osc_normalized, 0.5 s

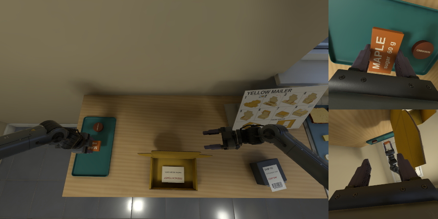R 349 -202 1017, -3 93 -37, -99 3 15, 60. L 335 402 914, 1 0 -100, 100 -1 1, 54. Base. Head 0 69. Camera 216 0 1764, 36 0 -93, 0 -100 0

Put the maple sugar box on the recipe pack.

[0.000, 0.000, 0.000, 0.000, 0.000, 0.000, -0.28, -0.521, -0.297, 0.296, 0.004, 0.010, -0.017, 0.06, 0.000, 0.000, 0.000, 0.000, 0.000]
